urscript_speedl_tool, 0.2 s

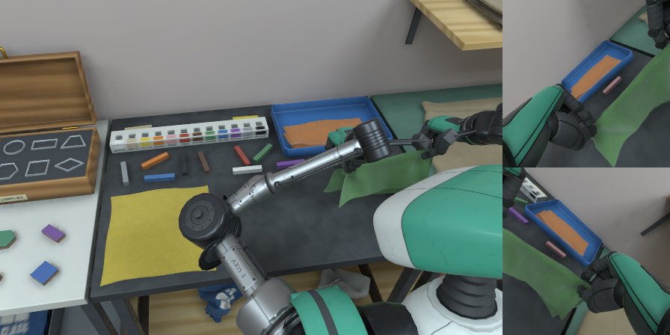R 419 650 682, -4 100 9, -31 -10 95, 0, tips 21 45 121, 23 58 125, 5 43 124, -13 47 121, -28 49 109. L 228 653 649, 0 100 10, 3 10 -99, 0, tips 17 -34 123, 21 -47 125, 3 -44 124, -12 -47 122, -27 -49 109. Base. Camera 1593, 1 72 70, 100 -1 0

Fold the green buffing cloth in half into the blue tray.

speedl(in_tool([0.002, 0.010, -0.019, -0.06, -0.03, -0.01]), a=5) # right
rq_move(255) # right
set_thumb([0.000, 0.000, 0.000]) # right
set_index([0.000, 0.000, 0.000]) # right
set_middle([0.000, 0.000, 0.000]) # right
set_ring([0.000, 0.000, 0.000]) # right
set_little([0.000, 0.000, 0.000]) # right
speedl(in_tool([-0.010, -0.010, -0.040, 0.03, 0.00, 0.04]), a=5) # left
rq_move(255) # left
set_thumb([0.000, 0.000, 0.000]) # left
set_index([0.000, 0.000, 0.000]) # left
set_middle([0.000, 0.000, 0.000]) # left
set_ring([0.000, 0.000, 0.000]) # left
set_little([0.000, 0.000, 0.000]) # left
set_base([0.000, 0.000, 0.00])
